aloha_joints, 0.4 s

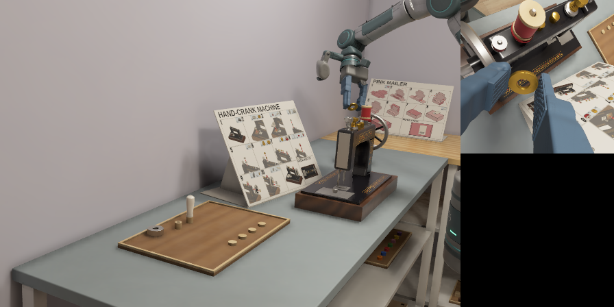R joints 44 32 86 27 89 19, 468 -269 275, 3 61 -80, 94 26 23, 32. Torso joints 167. Base. Camera 676 1606 521, 9 -97 -23, -99 -11 5
[0.771, 0.560, 1.501, 0.469, 1.549, 0.328, 0.36, 0.167, 0.000, 0.000, 0.000]

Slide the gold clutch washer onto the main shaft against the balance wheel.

[0.969, 0.648, 1.553, 0.674, 1.654, 0.396, 0.30, 0.167, 0.000, 0.000, 0.000]
